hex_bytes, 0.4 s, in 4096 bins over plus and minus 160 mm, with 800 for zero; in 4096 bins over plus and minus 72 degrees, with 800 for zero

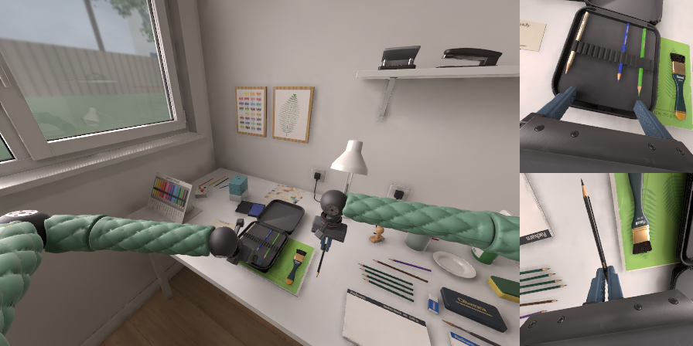R 249 557 510, 2 100 4, -88 0 48, 7. L -49 589 501, 29 83 48, 86 0 -51, 104. Base. Camera 640, 0 43 90, 100 0 0

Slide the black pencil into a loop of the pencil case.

567CA576580A781827FFF7FE7FB8028008008000F0800800800
